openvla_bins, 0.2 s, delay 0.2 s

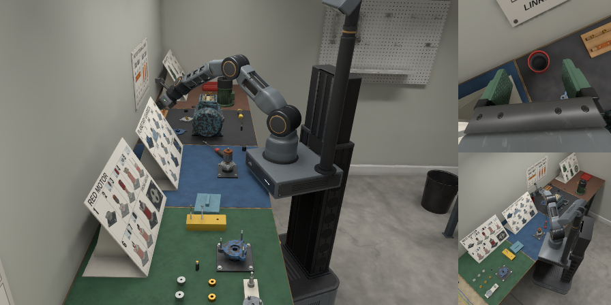R -365 -232 1908, -73 50 45, 24 -44 87, 82. Base. Camera 840, 4 -89 -45

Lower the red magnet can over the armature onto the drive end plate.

128 139 135 128 128 128 223 128 128 128
